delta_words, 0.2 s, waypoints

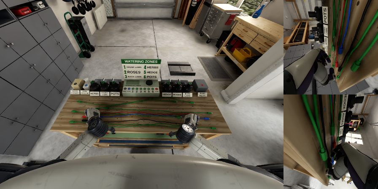R 364 634 231, 79 62 -2, 2 0 100, 10, tips 18 29 107, 18 65 108, 6 43 74, -10 40 66, -21 39 60. L -352 595 253, -79 61 2, -2 0 -100, 10, tips 17 -30 107, 18 -65 108, 6 -44 75, -10 -40 66, -21 -39 60. Base. Head 0 53. Camera 1522, 0 80 60, 100 0 0

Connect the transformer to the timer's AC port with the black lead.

R down 2 away 7 tipaway 0i500500500m500500499r500500499l500500499 L right 0 tipaway 0 open 1t501500500i500499500m500500500r499499500l500500500 B500500501
